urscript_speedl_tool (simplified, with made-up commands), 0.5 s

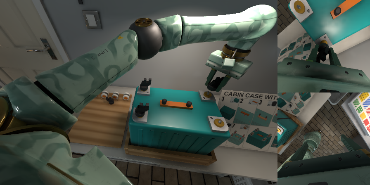R 515 124 -56, 0 100 0, 79 0 -62, 110. L 298 295 334, 0 100 0, -60 0 80, 34. Base. Head 38 45. Camera 624, 0 71 71, 100 0 0

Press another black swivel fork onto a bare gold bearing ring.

right: speedl(in_tool([0.000, 0.000, 0.000, 0.00, 0.00, 0.00]), a=5)
right: rq_move(0)
left: speedl(in_tool([0.000, -0.001, 0.052, 0.00, 0.00, -0.01]), a=5)
left: rq_move(198)
set_base([0.000, 0.000, 0.000])
set_head([0.00, 0.00])
